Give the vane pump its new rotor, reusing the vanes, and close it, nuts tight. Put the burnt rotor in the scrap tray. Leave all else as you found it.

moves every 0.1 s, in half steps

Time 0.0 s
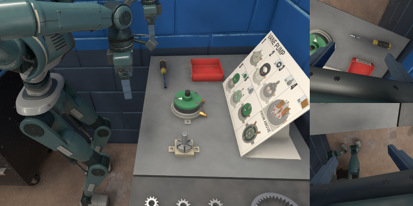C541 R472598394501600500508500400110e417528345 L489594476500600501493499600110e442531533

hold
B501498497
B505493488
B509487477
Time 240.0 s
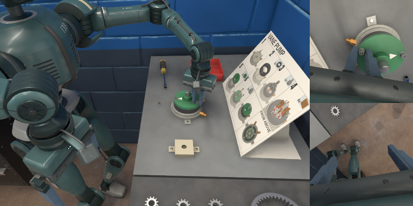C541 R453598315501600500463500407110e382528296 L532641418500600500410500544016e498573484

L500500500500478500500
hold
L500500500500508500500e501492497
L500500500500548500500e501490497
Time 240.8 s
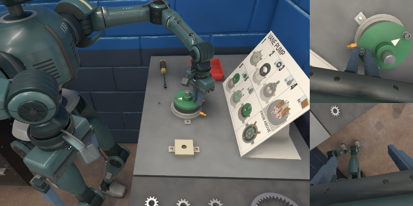C541 R453598315501600500463500407110e382528296 L532641418500600500459500591013e498573484

L498500501502614499500
L496500501502614499500
L497500503500614500500e502498499
L497500503500614500500
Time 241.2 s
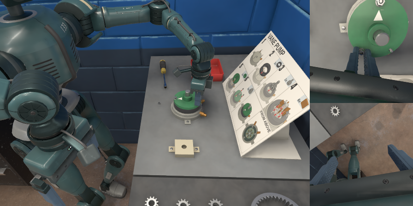C541 R453598315501600500463500407110e382528295 L533641418500600499543501590013e498572484

L497500503502614499500
L498500505502614499500e500498500
L498500505502614499500
L500500506501616497500
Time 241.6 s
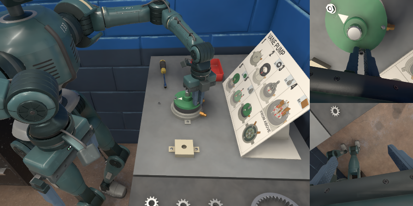C541 R453598315501600500463500407110e382527296 L532641418500600499597500525013e498572484

L500500506501614497500e502498499
L500500506501614497500
L502500506501614497500
L502500506501614497500e501500497
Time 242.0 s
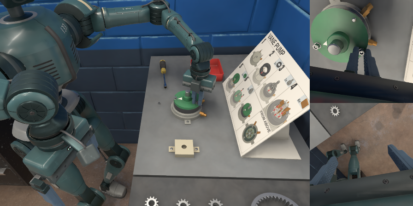C541 R453598315501600500463500407110e382528296 L532641418500600499581500441013e498573484

L504500505501614497500
L504500505501614497500
L504500505501612497500e500498500
L504500505501612496500
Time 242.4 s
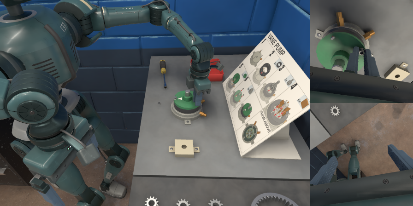C541 R453598315501600500463500407110e382527295 L532641418499600500507500400013e498573484

L505500502501614496500
L505500502501614497500e500496500
L504500501499606498500
L504500501499566498500
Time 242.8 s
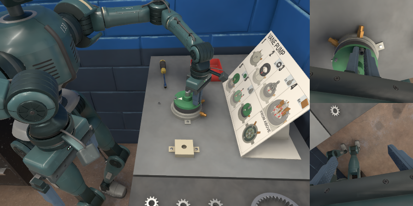C541 R453598315501600500463500407110e382528296 L532641419499600500430500428013e498573484

L504500501499522498500
hold
hold
L504500499500500500510
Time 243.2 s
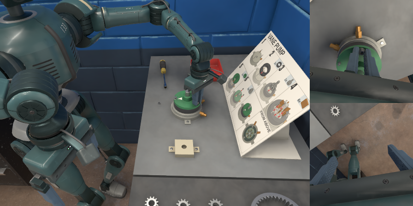C541 R453598315501600500463500407110e382528296 L532641419500600500423500436013e498573484

L504500499500500500505
hold
hold
L500498500500472500500
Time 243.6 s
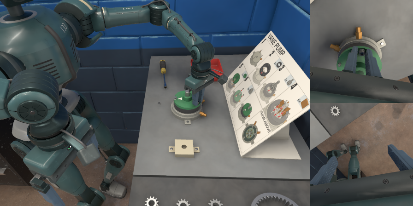C541 R453598315501600500463500407110e382528296 L532641418499600500423499436018e498573484

L500496500500426500500
L499494498500398500500e500492500
L499496498500390500500
L500500500501388502500
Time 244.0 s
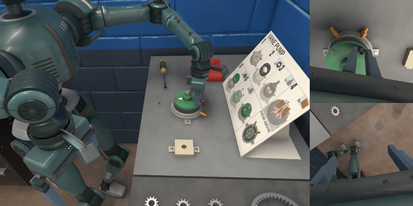C541 R453598316501600499463500407110e382527295 L532640418500600500480500402018e498572484

L498502501501388502500e501500497
L500500500501390502500
L500498500500392500500
Re501500502 L500500500500390500500e500496500
